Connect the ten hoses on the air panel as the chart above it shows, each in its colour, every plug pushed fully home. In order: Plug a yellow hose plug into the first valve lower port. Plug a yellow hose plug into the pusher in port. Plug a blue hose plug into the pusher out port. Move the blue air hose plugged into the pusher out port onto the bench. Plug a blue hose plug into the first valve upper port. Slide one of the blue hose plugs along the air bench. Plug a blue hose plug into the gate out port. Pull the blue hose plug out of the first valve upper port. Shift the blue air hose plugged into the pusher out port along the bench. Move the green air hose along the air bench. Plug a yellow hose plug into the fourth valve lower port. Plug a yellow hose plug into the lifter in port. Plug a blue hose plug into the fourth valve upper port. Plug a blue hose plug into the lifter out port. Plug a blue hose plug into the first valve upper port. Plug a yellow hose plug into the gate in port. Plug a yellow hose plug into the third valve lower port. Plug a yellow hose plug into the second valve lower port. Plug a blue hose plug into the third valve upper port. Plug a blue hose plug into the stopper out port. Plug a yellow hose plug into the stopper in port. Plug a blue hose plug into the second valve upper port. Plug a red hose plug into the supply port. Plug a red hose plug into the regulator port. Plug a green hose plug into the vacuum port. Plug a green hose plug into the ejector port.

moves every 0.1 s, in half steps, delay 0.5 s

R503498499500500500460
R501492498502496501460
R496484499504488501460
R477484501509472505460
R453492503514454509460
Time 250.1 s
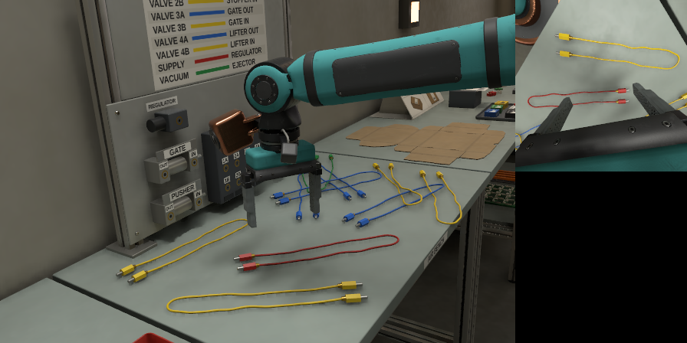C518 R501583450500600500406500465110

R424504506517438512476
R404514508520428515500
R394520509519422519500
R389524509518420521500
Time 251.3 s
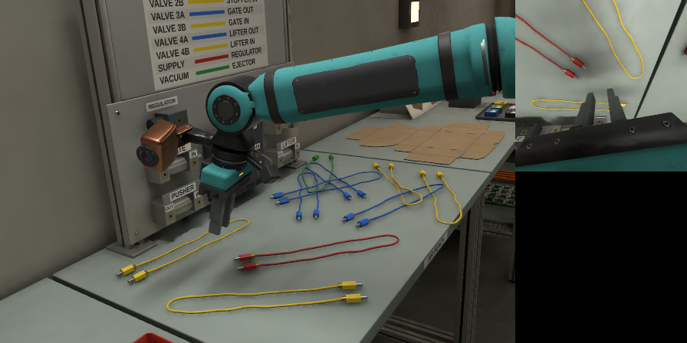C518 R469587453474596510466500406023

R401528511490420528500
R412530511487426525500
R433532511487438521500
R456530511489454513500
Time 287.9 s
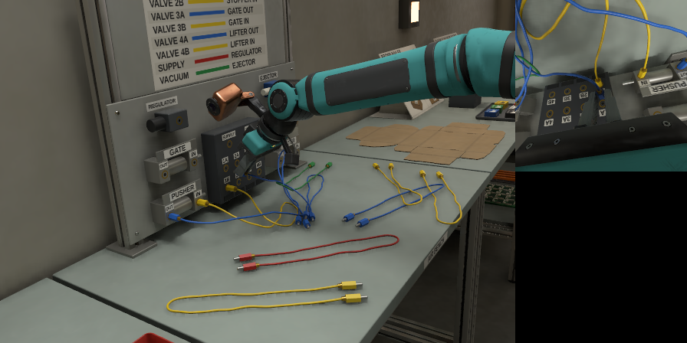C518 R480584524447575539441500419014

R478496520
R480494515
R483496513
R485496512
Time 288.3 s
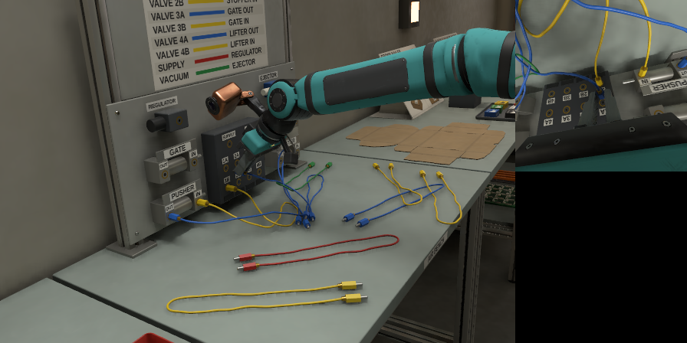C518 R479584526447575539441500419014

R485496512
R486496510
R489498509
hold
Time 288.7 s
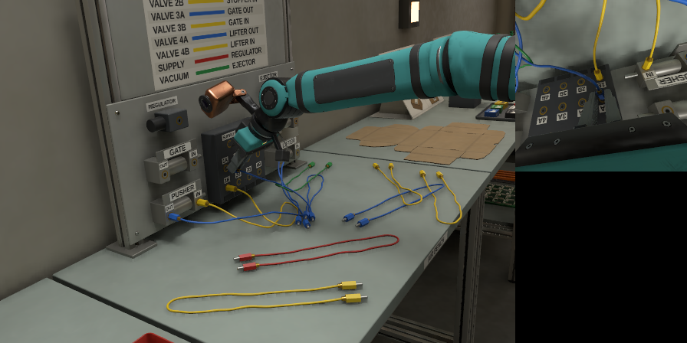C518 R474583530447575539441500419014

R497498503
R500498500
R502498501
hold
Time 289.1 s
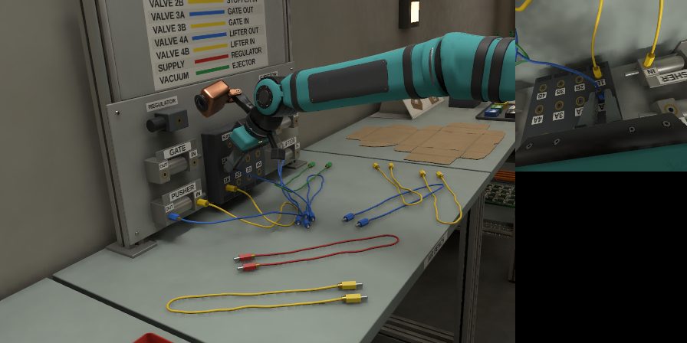C518 R472583531447576538441500419014

hold
R500496500500500500515
R500496500500500500509
hold
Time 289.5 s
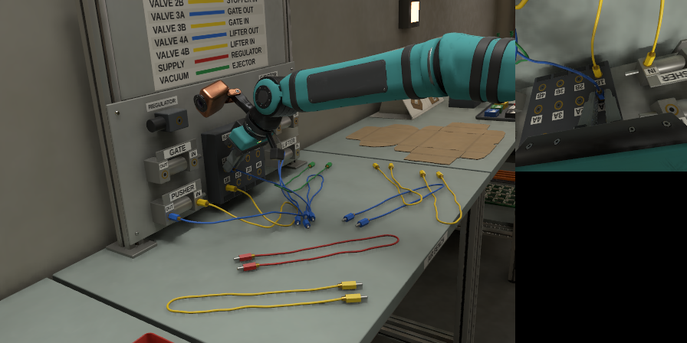C518 R472583531447576538441500419014

hold
R508490496
R511480491
R522466486502490501500
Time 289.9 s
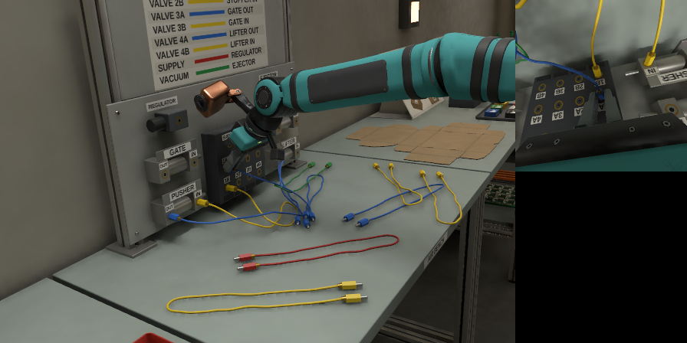C518 R472583532447576538441500419027

R531454477502474501500
R545464473502452501500
R556488472499436502500
R564512473499424502500
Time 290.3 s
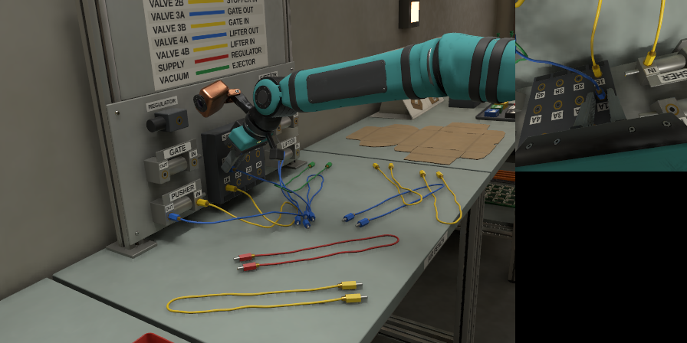C518 R472583532447576538441500419023

R567526470499420502500
R570528468499418502500
R570530467497418501500
R572532469497416501500
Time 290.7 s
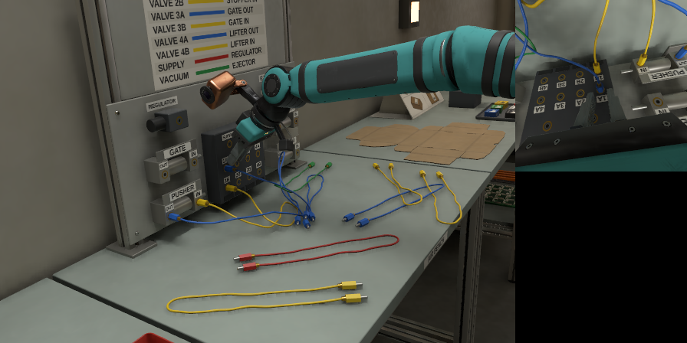C518 R476577528443575533451501413023

R573532470498416499500
R573532470498416499500
R573534470498418499500
R573532470498418499500
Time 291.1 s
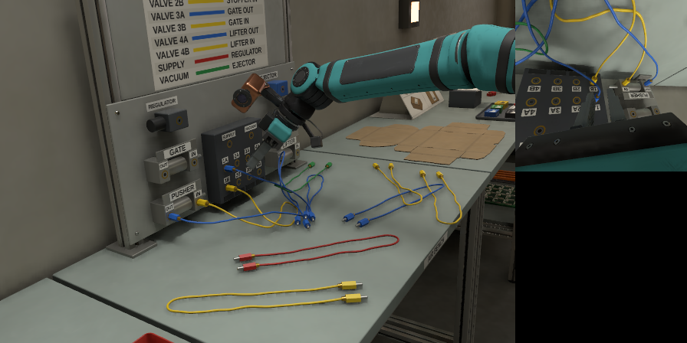C518 R487581524434575506492501400023

R575534470498416499500
R570536473496420499500
R561538476496424499500
R544538483497438497500
